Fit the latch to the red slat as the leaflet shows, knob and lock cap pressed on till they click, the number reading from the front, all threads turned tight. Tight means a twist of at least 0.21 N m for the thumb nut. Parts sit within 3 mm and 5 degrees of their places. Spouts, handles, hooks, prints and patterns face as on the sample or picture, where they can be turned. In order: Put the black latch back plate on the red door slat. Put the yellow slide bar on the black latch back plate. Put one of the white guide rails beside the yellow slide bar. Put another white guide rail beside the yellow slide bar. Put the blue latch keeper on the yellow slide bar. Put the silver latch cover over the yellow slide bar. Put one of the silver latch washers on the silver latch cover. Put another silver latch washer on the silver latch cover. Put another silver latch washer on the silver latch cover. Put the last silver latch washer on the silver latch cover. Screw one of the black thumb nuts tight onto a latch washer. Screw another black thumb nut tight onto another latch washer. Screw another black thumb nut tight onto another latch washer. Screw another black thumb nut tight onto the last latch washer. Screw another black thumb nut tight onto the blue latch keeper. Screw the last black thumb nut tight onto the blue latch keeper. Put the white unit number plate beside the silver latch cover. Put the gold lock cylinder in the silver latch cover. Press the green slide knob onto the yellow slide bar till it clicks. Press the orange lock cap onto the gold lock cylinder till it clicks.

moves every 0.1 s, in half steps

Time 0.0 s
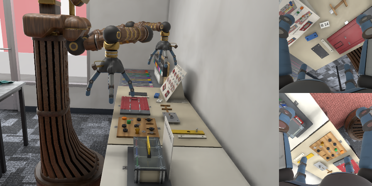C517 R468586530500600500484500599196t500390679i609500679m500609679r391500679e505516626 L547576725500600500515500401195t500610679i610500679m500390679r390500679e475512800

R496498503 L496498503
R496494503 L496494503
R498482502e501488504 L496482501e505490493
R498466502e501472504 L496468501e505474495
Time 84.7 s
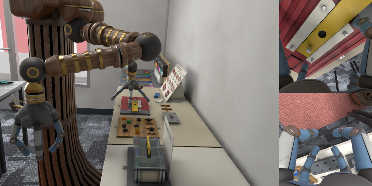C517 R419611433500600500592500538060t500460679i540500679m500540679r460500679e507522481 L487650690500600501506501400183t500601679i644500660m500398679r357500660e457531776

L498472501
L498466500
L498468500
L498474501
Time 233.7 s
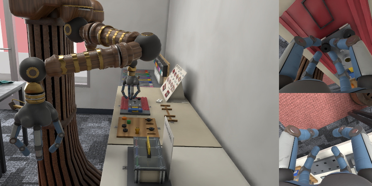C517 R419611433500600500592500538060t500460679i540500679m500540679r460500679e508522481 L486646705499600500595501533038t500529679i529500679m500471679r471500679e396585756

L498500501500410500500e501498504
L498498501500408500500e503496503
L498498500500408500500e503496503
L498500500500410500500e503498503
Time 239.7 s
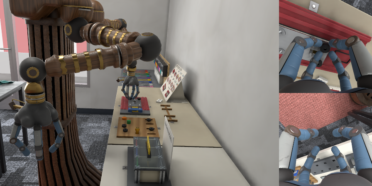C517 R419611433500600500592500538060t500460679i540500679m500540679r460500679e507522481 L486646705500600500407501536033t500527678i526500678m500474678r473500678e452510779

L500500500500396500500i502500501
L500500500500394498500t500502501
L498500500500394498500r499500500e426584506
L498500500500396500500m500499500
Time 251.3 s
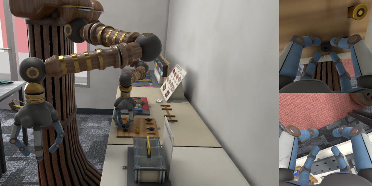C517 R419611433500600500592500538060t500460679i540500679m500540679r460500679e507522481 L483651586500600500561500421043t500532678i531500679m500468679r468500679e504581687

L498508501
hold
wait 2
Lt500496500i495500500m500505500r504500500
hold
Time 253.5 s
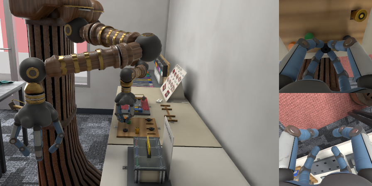C517 R419611433500600500592500538060t500460679i540500679m500540679r460500679e507522481 L484644590500600500570500428022t500522678i520501679m501480678r478500678e504580692

L516476574500452500500e491486574
L520484584500444500500e485484583
L521488586502440500500e483480584
L519490585502436500500t500488493i481498489r518501490e479478583
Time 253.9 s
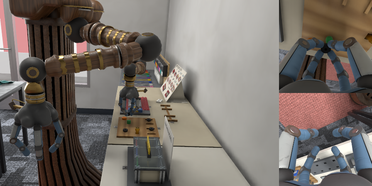C517 R419611433500600500592500538060t500460679i540500679m500540679r460500679e507522481 L488640607500600499593500462022t500522678i520501679m501480678r478500678e500578710

L519490585502434500500e462492583
L520490584502434500500e451504580
L520490584502434500500e464482577
L520490582502434500500e460482575
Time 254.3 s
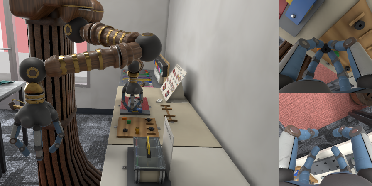C517 R419611433500600500592500538060t500460679i540500679m500540679r460500679e507522481 L493638625500600499599500513022t500522678i520501679m500479678r478500678e491575729

L520490582500434500500e441500570
L519490581500434500500e434504566
L518490583502434500500e450478566
L520492584502436500500e451474562
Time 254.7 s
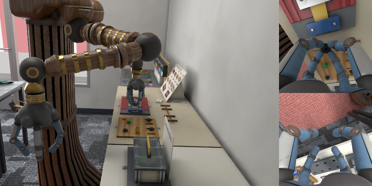C517 R419611433500600500592500538060t500460679i540500679m500540679r460500679e507522481 L498636643500600499580500560022t500522678i520501679m500479678r478500678e477573745

L522492584502436500500
L519490585502436500500
L519492585502442500500
L519498581500448500500i480497489m498519490r518502490
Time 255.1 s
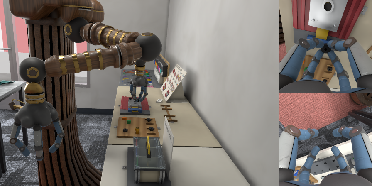C517 R419611433500600500592500538060t500460679i540500679m500540679r460500679e507522481 L502634659500600500548500588022t500522678i520501679m500479678r478500678e461573757

L516508568500456500500
L511518552502466500500
L508526533502474499500
L504528516500482498500
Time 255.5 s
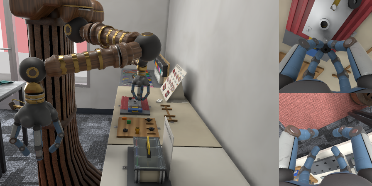C517 R419611433500600500592500538060t500460679i540500679m500540679r460500679e507522481 L506638673500600500516500599023t500521678i520500678m500479679r478501678e449575761

L499522506
L495510503502498500500
hold
hold
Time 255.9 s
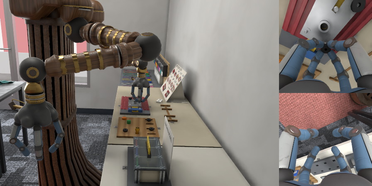C517 R419611433500600500592500538060t500460679i540500679m500540679r460500679e507522481 L506641674500600500512500599023t500521678i520500678m500479679r478501678e448576760

hold
L500504502
L498510501498498500500
L498516501
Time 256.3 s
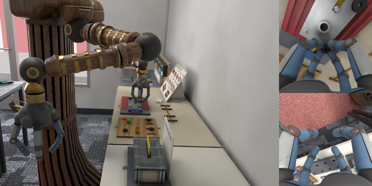C517 R419611433500600500592500538060t500460679i540500679m500540679r460500679e507522481 L506642674500600500512500599023t500521678i520500678m500479679r478501678e447576760

L498518501
L498516500
L498510501i480499488m500519489r518501490
hold
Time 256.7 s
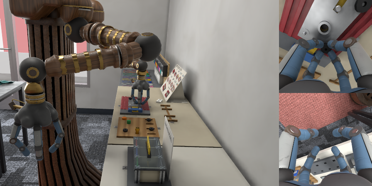C517 R419611433500600500592500538060t500460679i540500679m500540679r460500679e507522481 L506645674500600499512501599022t500521678i520500678m500479678r478500678e447577760

hold
L500500502
hold
L500500502500526498500
L500500502500570498500e536450522
L500500502500598500500
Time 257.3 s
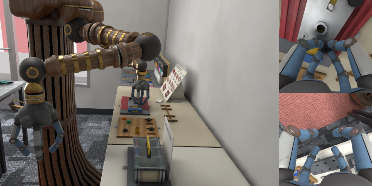C517 R419611433500600500592500538060t500460679i540500679m500540679r460500679e507522481 L506645674501600500527500596022t500522678i520500678m500479678r478501678e450572762

L500500502500608500500
L500500502500610500500
L500500502498610500500
L498500501498610501500e554422508
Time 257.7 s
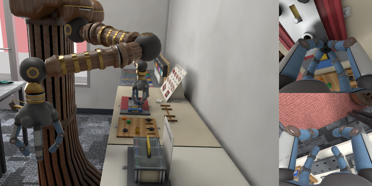C517 R419611433500600500592500539060t500460679i540500679m500540679r460500679e507522481 L506645674500600500593500537022t500521678i520500678m500479678r478500678e463553766

L498500501500610502500
L498498501500610500500
L498500501498610500500
L498500501498608500500
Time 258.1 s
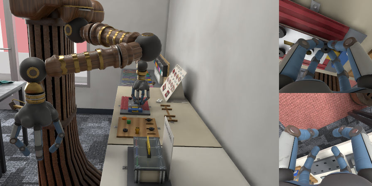C517 R419611433500600500592500538060t500460679i540500679m500540679r460500679e507522481 L506645674500600500589500455022t500522678i520500678m500479678r478501678e476536765

L498498501498608501500
L498498500500608502500
L498500500500608500500
L496498501498610500500
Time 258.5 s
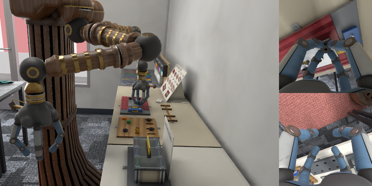C517 R419611433500600500592500538060t500460679i540500679m500540679r460500679e507522481 L506645674500600501528501404022t500522678i520500678m500479678r478501678e487520760

L496498501498610500500
L496500501500608500500
L496498501500608502500
L496498501500608502500
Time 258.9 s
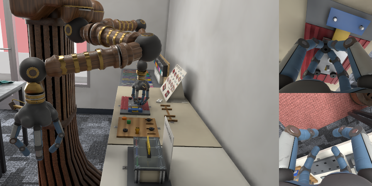C517 R419611433500600500592500538060t500460679i540500679m500540679r460500679e507522481 L506645674500600500447500415023t500522678i520500678m500479678r478500678e497505750

L496498501500608500500
L495498503500608500500
L495498503500606500500
L497498503500602500500e532458440
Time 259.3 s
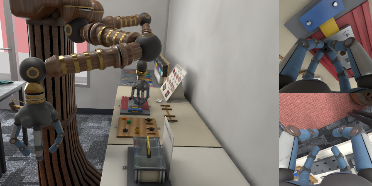C517 R419611433500600500592500538060t500460679i540500679m500540679r460500679e507522481 L506645674501600500402501481023t500521678i520500678m500479678r478500678e506493738

L497498503502598500500e519478466
L497498503502596500500e507494487
L497498503500594502500e501500496
L497498503500594502500e500498498
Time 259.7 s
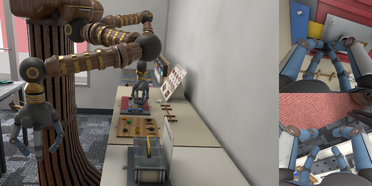C517 R419611433500600500592500538060t500460679i540500679m500540679r460500679e507522481 L506645673500600500415500553023t500521678i520500678m500479678r478500678e507490734

L497498503500594500500e503496495
L497498503500594498500e503496495
L497498503500574500500e500500498
L499498504500534500500
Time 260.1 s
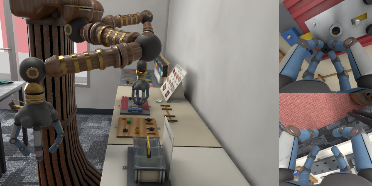C517 R419611433500600500592500538060t500460679i540500679m500540679r460500679e507522481 L506646674500600500461501592023t500521678i520500678m500479678r478500678e507490734

hold
hold
hold
L499496504t500494497i490500495m500510495r510500495e497504505
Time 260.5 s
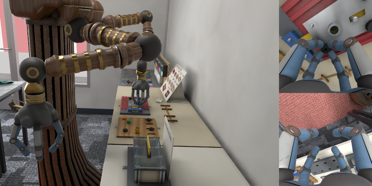C517 R419611433500600500592500538060t500460679i540500679m500540679r460500679e507522481 L506645674500600499469501595023t500522678i520500678m500479678r478500678e507490734

L501496502502496500500t500499500i499500500m500501500r501500500e494508515
L501496502500492500500t500501500i501500500m500499500r499500500e492512516
L499496504500490498500t500501500i501500500m500499500r498500500e488516522
L500498502500478498500t500502499i501500499m499498499r498500499e492514515
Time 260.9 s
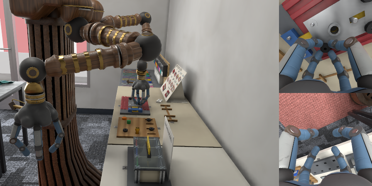C517 R419611433500600500592500538060t500460679i540500679m500540679r460500679e507522481 L506645674500600500463500593027t500523678i524500679m500476679r477500678e505493739

L498500501500462500500t500503500i501500499m499498499r497500500
L500500502500434500500t500503500i502500499m499497499r497500500
L498500501500408500500t500501500m500498500
L498500501500398500500
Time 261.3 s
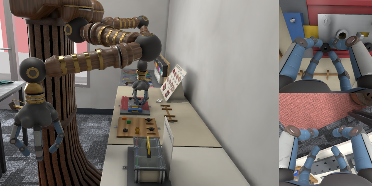C517 R419611433500600500592500538060t500460679i540500679m500540679r460500679e507522481 L506645674500600500419500558032t500526678i525500678m500474678r474500678e500500746

L498500501500398498500
L498500501500398498500t500501500i503500500m500498500r499500500
L498500501500396498500t500502500
L498500501500396500500t500502501m500498501r498500501
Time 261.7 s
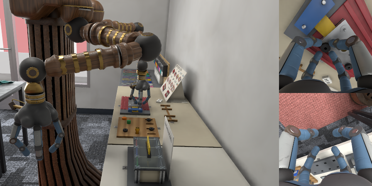C517 R419611433500600500592500538060t500460679i540500679m500540679r460500679e507522481 L506645674500600501401500483035t500527678i528500678m500473678r473500678e491513756

L498500501498398500500
L498500501500398498500t500501501
L498500501500396498500e452574527
L498500501500396498500
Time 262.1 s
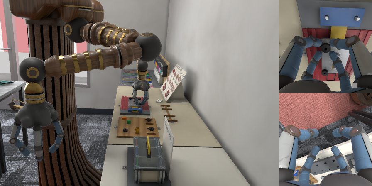C517 R419611433500600500592500538060t500460679i540500679m500540679r460500679e507522481 L506645674499600500443500418037t500528679i528500678m500472679r472500679e481528763

L498500501500398500500
L498500501500398500500e451572512
L498500501500396498500
L498500500500396498500e450578502
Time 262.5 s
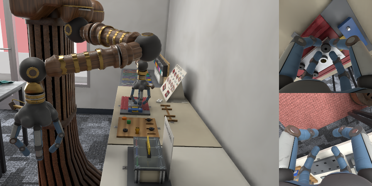C517 R419611433500600500592500538060t500460679i540500679m500540679r460500679e507522481 L506645674499600500519500402037t500528679i528500678m500472679r472500679e470544767

L498500500500398500500
L498500501502398500500e451578492
L498500501502398499500
L498500501502396499500
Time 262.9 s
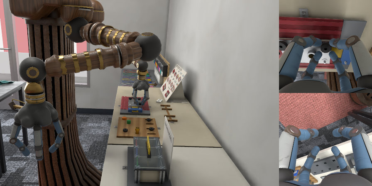C517 R419611433500600500592500538060t500460679i540500679m500540679r460500679e507522481 L506645674499600500583500444037t500528679i528500678m500472679r472500679e458561765

L498498500500396498500e449580475
L498500500500398500500
L498500501500398500500e450580462
L498500501502398500500
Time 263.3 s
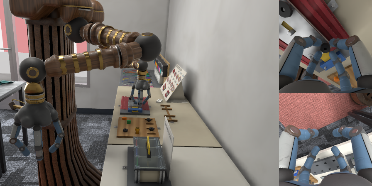C517 R419611433500600500592500538060t500460679i540500679m500540679r460500679e507522481 L506645674500600499598501520037t500528679i528500678m500472679r472500679e445579759

L498500501502396500500e452580446
L498500500502396500500
L498500500502398499500e453576432
L498500501502398499500
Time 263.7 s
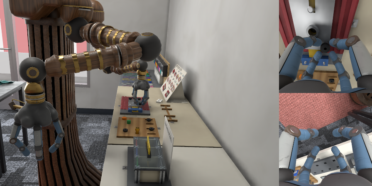C517 R419611433500600500592500538060t500460679i540500679m500540679r460500679e507522481 L506645674500600499554501584037t500528679i528500678m500472679r472500679e434596746

L498500501500404500500
L500500502502440500500
hold
hold
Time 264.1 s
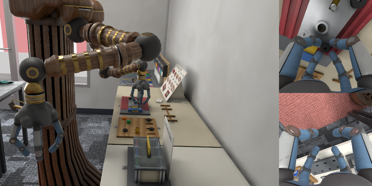C517 R419611433500600500592500538060t500460679i540500679m500540679r460500679e507522481 L506645674500600500520500598037t500528679i528500678m500472679r472500679e429604737

L498500501500502500500
Lt500497500i498500501m500504500r503500500
L498502501500502500500t500495500i496500501m500506500r505500500
L498504501500504500500t500495500i495500500m500506499r505500500e509488515
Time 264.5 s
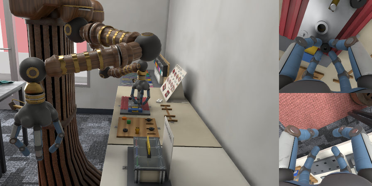C517 R419611433500600500592500538060t500460679i540500679m500540679r460500679e507522481 L506645674500600500521500598030t500525679i526500679m500476679r475500679e429604737

L498502501500508500500t500495500i494500500m500506500r506500500e514480526
L498500501498510500500t500495500i494500500m500506500r506500500e512482524
L499498504498520500500t500499500i494500500m500501500r506500500e507490512
L500500502500538500500t500497498i495500497m501506497r505500497
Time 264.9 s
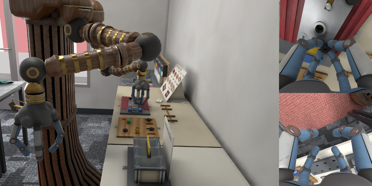C517 R419611433500600500592500538060t500460679i540500679m500540679r460500679e507522481 L506645674500600500534500594025t500522680i522500681m499478680r479500680e431600742

L498500501500566500500t500491495i488500493m501514492r512500493e530458543
L498500501498592500500t500486492i480501488m501521488r519499488
L500500502498604500500t500485492i479501488m501522487r521499488e550426562
L500498502498606500500i479501488
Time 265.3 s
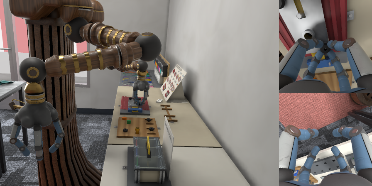C517 R419611433500600500592500538060t500460679i540500679m500540679r460500679e507522481 L506646674500600500586500550022t500521678i521500679m499479679r480500679e440588753

L500498502498606500500r520499489e556420549
L499498504498606500500t500487493
L499496504498606500500e555420535
L500498502498604500500
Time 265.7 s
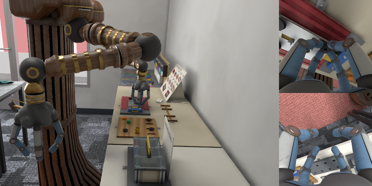C517 R419611433500600500592500538060t500460679i540500679m500540679r460500679e507522481 L506646674499600500598501482022t500521678i521499679m499479679r480500679e452570763

L500498502498604500500
L500498502498606500500e554420516
L500496502498606500500
L500496502498606500500
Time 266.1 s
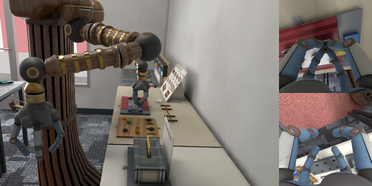C517 R419611433500600500592500538060t500460679i540500679m500540679r460500679e507522481 L506646674499600500546501411022t500521678i521499679m499479679r479500679e465552766

L500498502500606500500e554424499
L500496502500606500500
L500496502498604500500
L500498502498604500500e550428484
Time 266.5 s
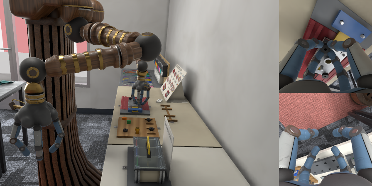C517 R419611433500600500592500538060t500460679i540500679m500540679r460500679e507522481 L506646674500600501469501405022t500521678i521500679m499479679r479500679e477535765

L500496502498606500500i480502489m503522488r520498488
L500496502500606500500
L500498502500606500500e549432469
L500496502500606502500
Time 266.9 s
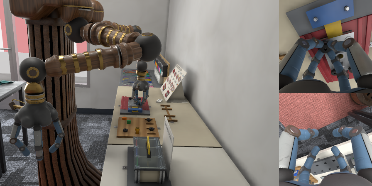C517 R419611433500600500592500538060t500460679i540500679m500540679r460500679e507522481 L506646674500600501410501457022t500521679i521500679m500480679r480500679e487520759

L500496502500606502500
L500498502500606500500
L498496501500606500500
L498496501500606500500
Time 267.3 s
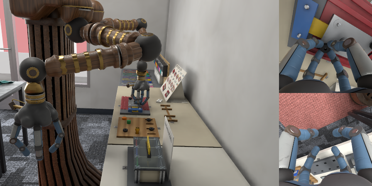C517 R419611433500600500592500538060t500460679i540500679m500540679r460500679e507522481 L506646674501600501407500536022t500521679i521501679m500480679r480500678e498505750

L498498501500604500500
L498496501500604500500
L498496501500600502500e537446437
L500496502500592500500e527460449
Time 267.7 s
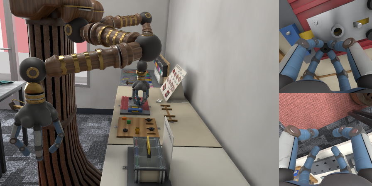C517 R419611433500600500592500538060t500460679i540500679m500540679r460500679e507522481 L506646674500600500459500591022t500521679i521501679m500480679r480500678e506493737

L498496501500562500500e513482472
L498496501500526500500
hold
hold
